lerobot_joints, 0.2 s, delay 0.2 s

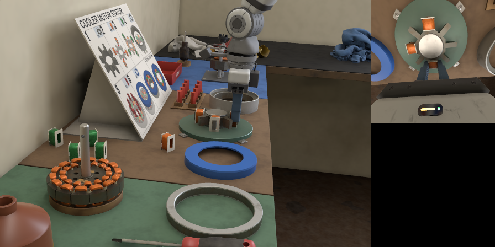R joints 32 36 115 0 29 -24, 466 -257 43, 0 0 -100, -14 -99 0, 22. Torso joints 481. Camera 581 747 382, 1 -94 -34, -100 -2 5
{"j1.pos": 32.4, "j2.pos": 36.3, "j3.pos": 114.7, "j4.pos": 0.2, "j5.pos": 28.8, "j6.pos": -24.3, "grip.pos": 20, "t1.pos": 480.9}

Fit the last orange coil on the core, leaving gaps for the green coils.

{"j1.pos": 32.3, "j2.pos": 36.6, "j3.pos": 114.6, "j4.pos": 0.3, "j5.pos": 28.6, "j6.pos": -24.3, "grip.pos": 34, "t1.pos": 480.8}
